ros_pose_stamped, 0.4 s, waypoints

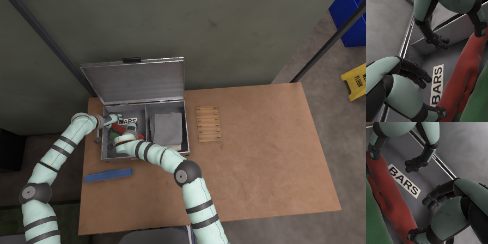R 615 69 921, 1 0 -100, 100 -9 1, 44, tips 12 11 104, 17 68 105, 3 68 105. L 663 155 920, 1 0 -100, -60 80 0, 44, tips 12 -11 104, 18 -68 105, 3 -68 105. Base. Camera 296 -136 1891, 34 -3 -94, -9 -100 0
right_pose: {position: {x: 0.6153, y: 0.0695, z: 0.9208}, orientation: {x: 0.737, y: 0.675, z: 0.003, w: 0.001}}
right_gripper: {position: 0.0444}
right_thumb: {thumb_x: 0.0122, thumb_y: 0.0108, thumb_z: 0.1044}
right_index: {index_x: 0.0174, index_y: 0.0680, index_z: 0.1055}
right_middle: {middle_x: 0.0034, middle_y: 0.0675, middle_z: 0.1051}
left_pose: {position: {x: 0.6634, y: 0.1548, z: 0.9203}, orientation: {x: -0.317, y: 0.948, z: 0.001, w: 0.003}}
left_gripper: {position: 0.0440}
left_thumb: {thumb_x: 0.0124, thumb_y: -0.0114, thumb_z: 0.1042}
left_index: {index_x: 0.0178, index_y: -0.0679, index_z: 0.1050}
left_middle: {middle_x: 0.0032, middle_y: -0.0680, middle_z: 0.1049}
base: {forward: 0.0000, left: 0.0000, turn_left: 0.000}

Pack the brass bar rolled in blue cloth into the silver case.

right_pose: {position: {x: 0.6156, y: 0.0696, z: 0.9584}, orientation: {x: 0.738, y: 0.675, z: 0.003, w: 0.001}}
right_thumb: {thumb_x: 0.0123, thumb_y: 0.0102, thumb_z: 0.1045}
right_index: {index_x: 0.0174, index_y: 0.0682, index_z: 0.1054}
right_middle: {middle_x: 0.0034, middle_y: 0.0673, middle_z: 0.1050}
left_pose: {position: {x: 0.6624, y: 0.1535, z: 0.9581}, orientation: {x: -0.317, y: 0.949, z: 0.001, w: 0.002}}
left_gripper: {position: 0.0442}
left_thumb: {thumb_x: 0.0125, thumb_y: -0.0115, thumb_z: 0.1042}
left_index: {index_x: 0.0177, index_y: -0.0681, index_z: 0.1050}
left_middle: {middle_x: 0.0031, middle_y: -0.0681, middle_z: 0.1049}
